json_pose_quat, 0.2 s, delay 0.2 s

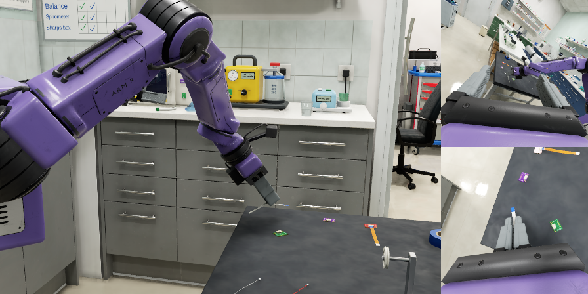R 631 -90 52, 57 -19 -80, -32 -95 0, 7. L 500 263 266, 53 -85 -7, -76 -51 40, 94. Camera 1 -872 380, 52 83 -21, 85 -53 1
{"right": {"position": [0.631, -0.090, 0.052], "rotation": [0.050, 0.937, -0.155, 0.310], "gripper": 0.007}, "left": {"position": [0.500, 0.263, 0.266], "rotation": [0.448, 0.699, -0.215, 0.515], "gripper": 0.094}}

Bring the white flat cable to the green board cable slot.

{"right": {"position": [0.615, -0.094, 0.050], "rotation": [0.130, 0.868, -0.370, 0.305], "gripper": 0.008}}
